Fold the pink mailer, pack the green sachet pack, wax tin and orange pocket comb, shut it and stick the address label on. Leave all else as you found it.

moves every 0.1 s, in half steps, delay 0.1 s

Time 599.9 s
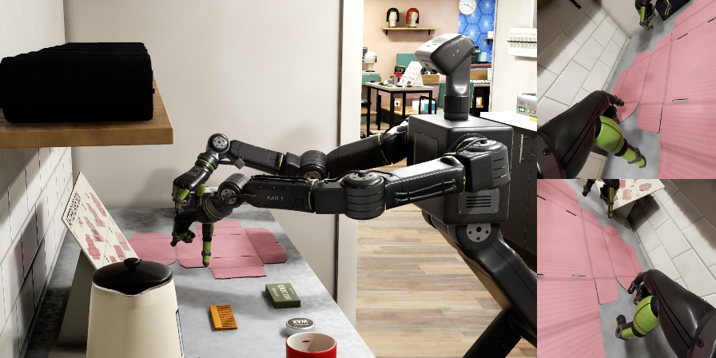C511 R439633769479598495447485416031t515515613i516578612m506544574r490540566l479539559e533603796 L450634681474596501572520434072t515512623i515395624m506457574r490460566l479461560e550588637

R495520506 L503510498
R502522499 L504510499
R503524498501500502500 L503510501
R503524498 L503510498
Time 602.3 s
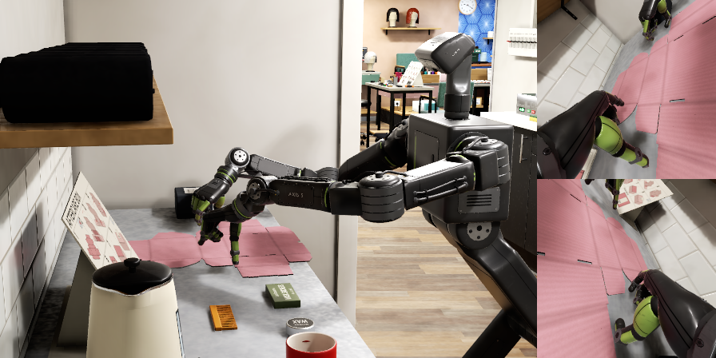C511 R453641771477597493453483414037t516510612i515581613m506544574r490540566l478539560e545617805 L467633686475597501570519431073t520514622i515395624m506457574r490460566l479461560e556585623

R502494460501488502500 L532502551496532483500t496499500e478500539
R503502469501492502500 L532504551496532483500e479502543
R505514479500496500500 L531504552496532483500e478502549
R506514491 L531510552496532483500
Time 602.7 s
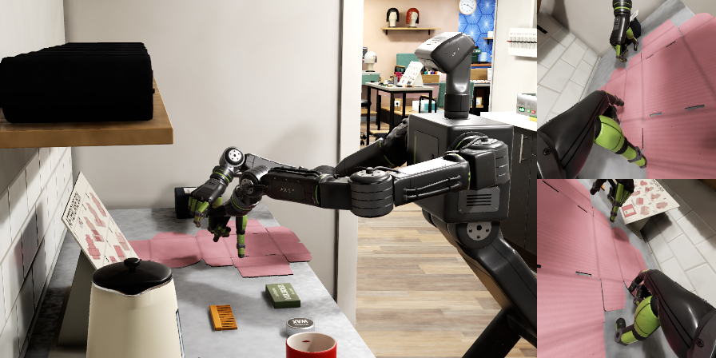C511 R453641763477597492461483410036t515511612i515581613m506544574r490540566l478539560e542616801 L475634698490599502551507415072t516512623i515395624m506457574r490460566l479461560e551584633

R503506498 L529512550495530486500
L523520537497522488500
L511530517498510494500
L504534502
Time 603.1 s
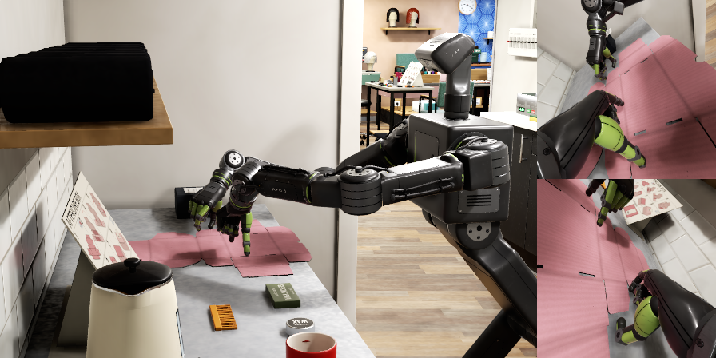C511 R453642763477597491461483410035t515512611i515581613m506544574r490540566l478539560e542616801 L480638708500600500534500406071t515512623i515395624m506457574r490460566l479461560e548587642

R502500496t500499501 L503534498500500500500
L502528496
hold
Lt500497501i501499500
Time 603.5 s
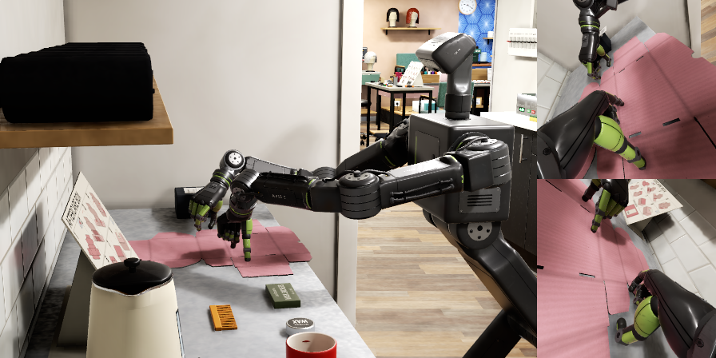C511 R453642763477597491461483410036t514512611i515581613m506544574r490540566l478539560e542616801 L480641708500600500534501406073t515514622i515395624m506457574r490460566l479461560e548589643

hold
Rt501500501
Lt500496502
R503502493t501500501 L504528495t500495502
R504502485500498500500 L504530495t500495501
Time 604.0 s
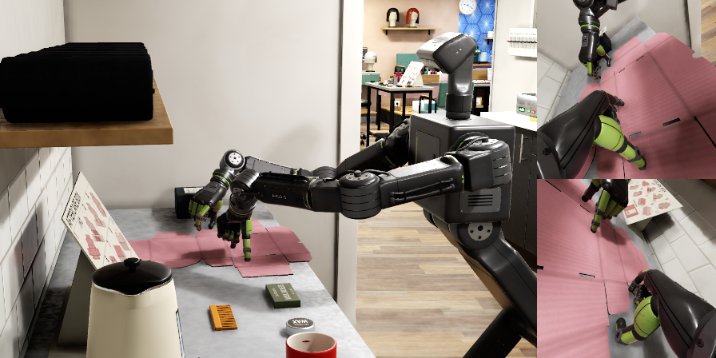C511 R453642763477597491461483410036t515512612i515581613m506544574r490540566l478539560e542616800 L480641708500600500534500406074t515515622i515395624m506457574r490460566l479461560e548589644

R507502478 L504532495t500494501
R506502477 L503534493
R505502482t502500500 L503536493t499497501i501498499
Lt499500500
